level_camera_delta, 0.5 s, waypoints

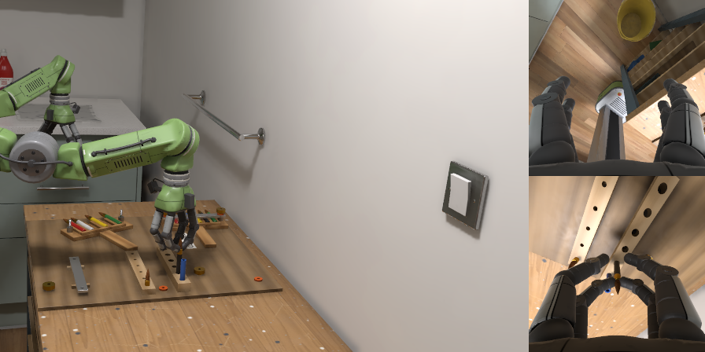R -151 608 1481, 3 100 -1, 63 -1 78, 20, tips 18 -18 146, 18 18 147, -18 10 142, -18 -9 141. L -597 576 2107, 0 100 0, 90 0 -44, 126, tips 18 74 147, 18 -74 147, -18 -74 147, -18 74 147. Base. Camera 701, 3 27 96, 100 -9 0

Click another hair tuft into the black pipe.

R500497499501500503501t500499500m500480491r500519492 L503500499500500500500 B500500500
